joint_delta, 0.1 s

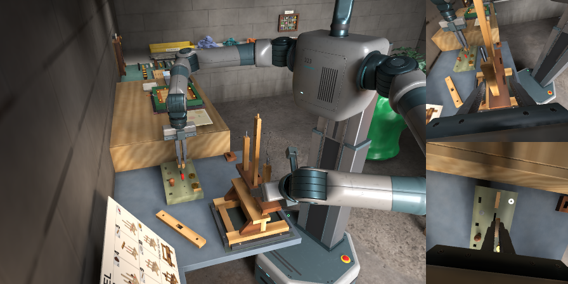R joints 84 47 -99 102 -97 77 -14, 601 -270 95, 1 1 -100, -94 34 0, 11. L joints 67 51 -72 98 -58 73 -73, 544 160 191, -26 -71 -66, -94 35 0, 70. Torso joints 793. Base. Camera 1054 622 759, -49 -71 -50, -81 58 -3

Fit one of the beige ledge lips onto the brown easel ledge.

R535493521560533535563490 L497499499498498498497500 T504 B500500500
